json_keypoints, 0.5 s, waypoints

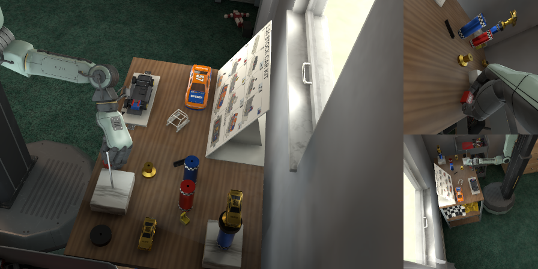R 439 -161 805, -27 -33 -90, 78 -63 0, 15, tips 20 31 148, 21 80 150, 8 52 86, -13 49 77. Camera 760 -844 1850, -5 63 -77, 98 18 9
{"arm": {"points": [471.4, -121.2, 913.4, 425.4, -149.8, 804.9, 452.9, -172.0, 804.9], "thumb": [19.7, 31.5, 148.0], "index": [20.5, 79.6, 149.8], "middle": [8.3, 52.2, 86.1], "ring": [-13.4, 48.9, 76.6]}}

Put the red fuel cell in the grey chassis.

{"arm": {"points": [466.8, -55.7, 953.2, 430.8, -93.4, 844.6, 448.0, -104.3, 844.7], "thumb": [20.7, 43.4, 145.6], "index": [21.7, 67.7, 146.8], "middle": [8.4, 52.3, 78.6], "ring": [-13.4, 49.9, 70.9]}}
